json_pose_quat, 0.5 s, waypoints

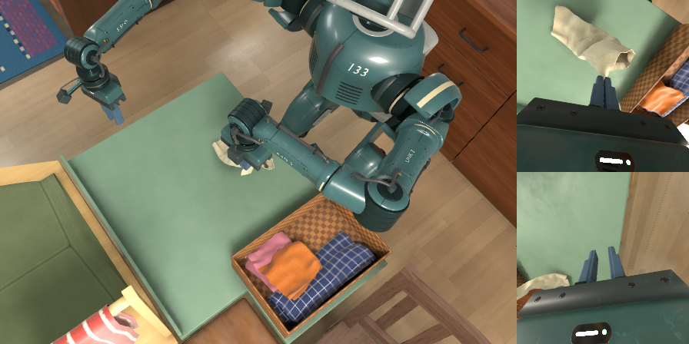R 587 -281 100, 0 26 -97, 25 -93 -25, 20. L 415 42 161, -1 -1 -100, -18 98 -1, 2. Base. Camera 734 437 1212, -28 -31 -91, -79 61 4
{"right": {"position": [0.587, -0.281, 0.100], "rotation": [0.129, -0.983, -0.127, -0.016], "gripper": 0.020}, "left": {"position": [0.415, 0.042, 0.161], "rotation": [0.004, 0.092, -0.996, 0.003], "gripper": 0.002}, "base": [0.000, 0.000, 0.000]}

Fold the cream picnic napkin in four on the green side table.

{"left": {"position": [0.424, 0.008, 0.213], "rotation": [0.005, 0.065, -0.998, 0.001], "gripper": 0.000}}
